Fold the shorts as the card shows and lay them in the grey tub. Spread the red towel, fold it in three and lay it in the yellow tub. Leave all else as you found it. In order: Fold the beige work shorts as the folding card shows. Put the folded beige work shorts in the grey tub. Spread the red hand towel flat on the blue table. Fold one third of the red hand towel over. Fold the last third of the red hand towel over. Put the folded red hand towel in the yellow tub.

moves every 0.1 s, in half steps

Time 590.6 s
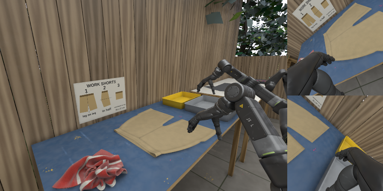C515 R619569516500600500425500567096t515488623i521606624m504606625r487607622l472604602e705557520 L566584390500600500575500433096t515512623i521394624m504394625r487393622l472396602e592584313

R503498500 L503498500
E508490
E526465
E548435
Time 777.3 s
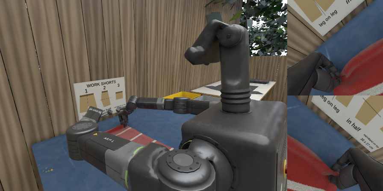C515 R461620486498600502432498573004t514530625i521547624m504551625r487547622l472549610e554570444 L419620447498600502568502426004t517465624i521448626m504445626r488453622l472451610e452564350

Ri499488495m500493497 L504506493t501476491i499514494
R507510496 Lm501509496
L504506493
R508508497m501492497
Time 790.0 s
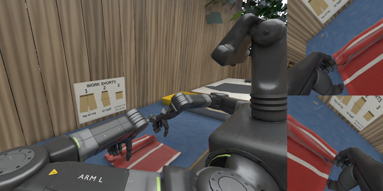C515 R521602425499600501432499573044t515517624i521577625m504577625r487577622l473579609e607566446 L477602382499600501568502426044t515483624i521424625m504424625r487423621l472421609e447551299

R490510507507500507500 L496512516507500507500t500501500
R488516507510500510500 L496518516509500508500
R488520510512500511500 L495520517512500511500
R488524510513500512500 L495522514513500512500
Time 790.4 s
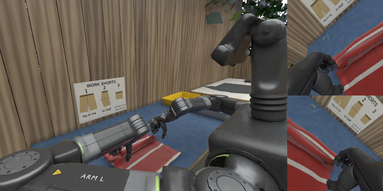C515 R519605427494600507432491573046t515517624i521577625m504578625r487577622l473580609e607569446 L475605385494600506567509427046t515484624i521423625m504423625r487422621l472420609e447555301

R489526509513500512500 L496526513513500512500
R492528506512500511500 L496530510513500509500
R495530506507500510500 L496530507509500505500
R496530504 L496530504504500504500
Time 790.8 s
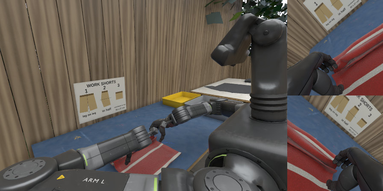C515 R516612430485598516434478571046t515517624i521577625m504578625r487577622l473580609e608574445 L474612389486598516566521428046t515484624i521423625m504423625r487422621l472420609e447560302

R496528504501500501500 L497528503e502512504
R497524503 L499524501
R500516500 L499514501
R501508499 L501510499
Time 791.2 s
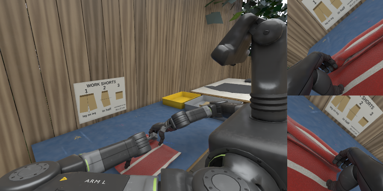C515 R515618431485597516434478571046t515517624i521577625m504578625r487577622l473580609e609577444 L473618389485597517566522428046t515484624i521423625m504423625r487422621l472420609e448563302

R501502499
hold
hold
hold
hold
R500500500
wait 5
R501500499 L499500499
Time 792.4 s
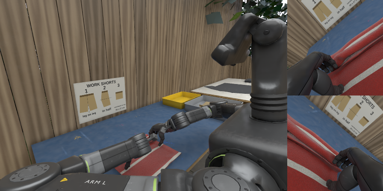C515 R515618431485597516434478571046t515517624i521577625m504578625r487577622l473580609e609577444 L473618389485597516566522428046t515484624i521423625m504423625r487422621l472420609e448563302

hold
R500502500
hold
hold
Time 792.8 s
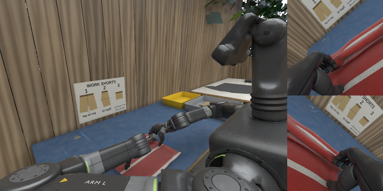C515 R515619431485597516434478571046t515516624i521577625m504578625r487577622l473580609e609577444 L473618389485597516566522428046t515484624i521423625m504423625r487422621l472420609e448563302

hold
R501500499 L501500499
R504500496 L503500497
R505502494t500499500m499499501 L505500494
R510502490 L510500490t500501500
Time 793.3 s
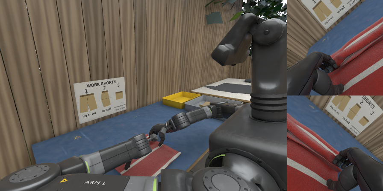C515 R515619430485597516434478571045t515518624i521577625m504577625r487577622l473580609e609577444 L473619389485597516566522428045t515483624i521423625m504423625r487422621l472420609e448563302

R512502487 L514500485
R515502484 L515502484t500502500
R515502484t500496501m501500499 L514502485t500503500
R514504485 L512502487
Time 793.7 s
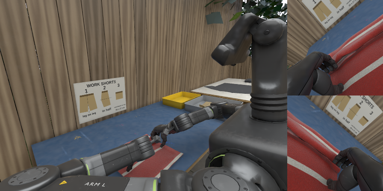C515 R518619427484597516434477571043t515519624i521578625m504577626r487577622l473580609e610578444 L476619386485597517566523428044t515481624i521423625m504423625r487422621l472420609e447564302

R514504485 L512502487t499504500
R515506484500502500500t500494501m500501500 L514504485t499505500
R515506484 L515504484
R515506484t500492501 L515504484t500506501
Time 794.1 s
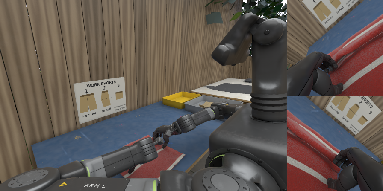C515 R521619425484597517434477572042t515521624i521578625m504577625r487577622l473580609e611579443 L479619383485597517566523428043t515481623i521423625m504423625r487422621l472420609e447565301

R515506484t500490500 L514504485t500507501
R512506487t499489500 L511504488t500508501
R510506490t499489500 L508504491t500509501
R507506493t499489501 L505504494
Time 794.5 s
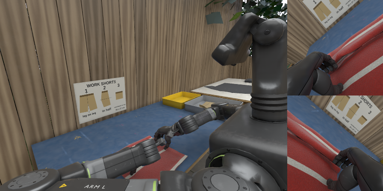C515 R522619423484597517435477572044t515518624i521578625m504578625r487577622l473580609e611579443 L480619381485597517566523428043t515481624i521423625m504423625r487422621l472420609e448566301

Lt500510501
Rt499489501
Lt501510501
Lt501510501
R503508497500498497500t499489500 L503504497499500499500t501511501
R503508497498498496500 L503506497497500497500
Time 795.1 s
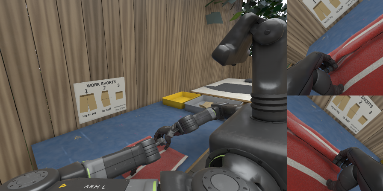C515 R522619423485598516434478572046t515517624i521578625m504578625r487577622l473580609e611579443 L480619381486598516566521428046t515484625i521423625m504423625r487422621l472420609e447565301

R503506497496500493500 L501506499494500495500
R503506497493500493500 L501506499491500495500
R503506497493500493500 L501506499491500495500
R504506498493500493500t500495500i500499500r500499500l500499500 L503506497493500493500
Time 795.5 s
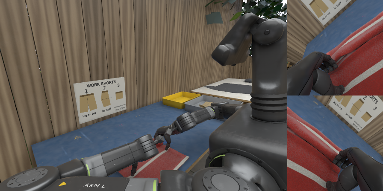C515 R523619423490599511433485573049t515513624i521578625m504578625r487577622l473580609e610578443 L480619381490599511567515427048t515486625i521423625m504423625r487422621l472420609e447564301

R503506497493500490500t501506500i500496500m500498500r500495500l500494500 L503504497491500492500t500504500r500502500l501502500
R501506499493498490500t501514498i500493499m500496499 L503504497491500492500t500493499i499503500m500501500r500506500l501505500
R500504500493498493500t501519497i500491498m500495499r500496500 L501504499493500493500t501485498i499506500m500503500
R500504500493500493500t501513498i500494499r500496500l500497500 L500504500493500493500t502477496i499510499m500505499l500503500
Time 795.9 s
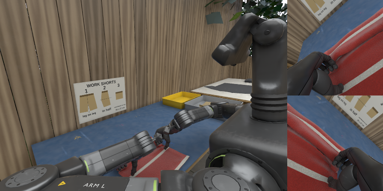C515 R523620422496600504432494573030t516527622i521570624m504573624r487572622l472574609e610578444 L481620381495600504568506427038t515478624i521426625m504425625r488427621l473425609e447564301

R500502500494500495500t500504500m500497500r500496500l500496500 L499502501494500495500t501484497i500508499m500505499r500503500l500503500
R501502499496500496500t500498501r500495500l500495500 L500502500496500496500t500494499m500505500r500505500l500505500
Rt500496502i500500501m500498501r500496500 L501500499497500497500t499502501r500506500l500506500
Rm500498501r500497500l500497500 Lt499505502l500505500
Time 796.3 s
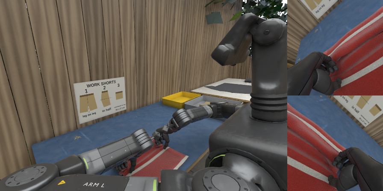C515 R523620422499600502432497573028t516527623i521569625m504572625r487567622l472569609e609577444 L481620381498600502568503427023t516469622i521432624m504430624r488433621l473430609e447563302

Rt500497501r500498500 Lt499505502i500501501r500503500l500504500
Ri500499500m500498500r500498500l500497500 Lm500501501r500503500
Rt499500500i500498500m500497500r500498500 Lt500501500m500502500l500502500
Rt500508498i500494499m500495499 L501504499t501492498i500506499m500504500r500503500l500502500
Rt501517496i500490498m500494499r500499500 Lt502482495i500510498m500507499l500502500
